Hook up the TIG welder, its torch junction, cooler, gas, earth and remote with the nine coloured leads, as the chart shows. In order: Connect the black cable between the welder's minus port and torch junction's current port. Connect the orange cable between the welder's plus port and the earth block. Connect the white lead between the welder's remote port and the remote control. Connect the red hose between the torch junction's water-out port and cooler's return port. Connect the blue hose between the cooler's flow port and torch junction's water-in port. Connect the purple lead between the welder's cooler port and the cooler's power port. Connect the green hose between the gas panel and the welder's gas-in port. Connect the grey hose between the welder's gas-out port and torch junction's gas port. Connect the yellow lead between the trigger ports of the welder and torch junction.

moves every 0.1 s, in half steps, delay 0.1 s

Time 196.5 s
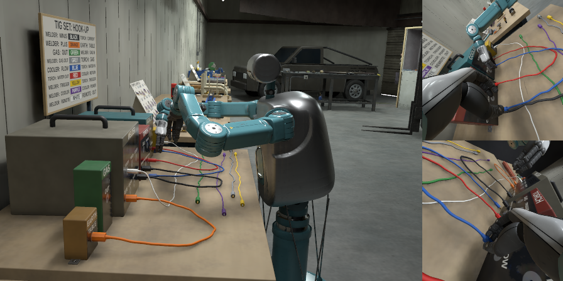C512 R440617724485599500499500400010t515532624i523558625m507558625e506576781 L463589660492600500542504409031t515476624i524430625m506430625e500572577

R483502500
R486498500
hold
hold
hold
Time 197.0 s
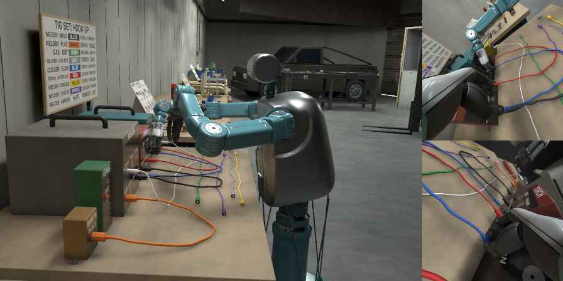C512 R436619724485599501499500400010t515532624i523558625m507558625e504576777 L463589660492600500542504409031t515476624i524430625m506430625e500572577

Rt503526490i498488496m499488494
R499500502t503527489i498487495m499487493
R493500503
R491502503m498487493
R489502502
R486500503
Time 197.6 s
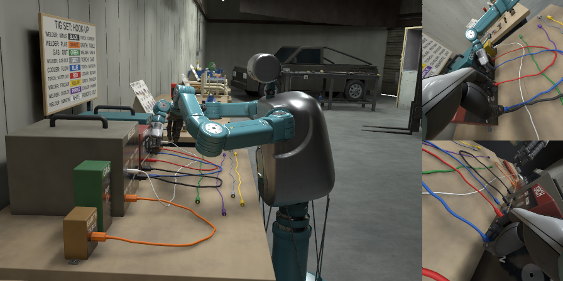C512 R435619724485599501499500400010t515533624i523558625m508558625e504576777 L463589660492600500542504409031t515476624i524430625m506430625e500572577

R486500503501500503500
R486500503
R483502503
R481500504499502502500
R479500505
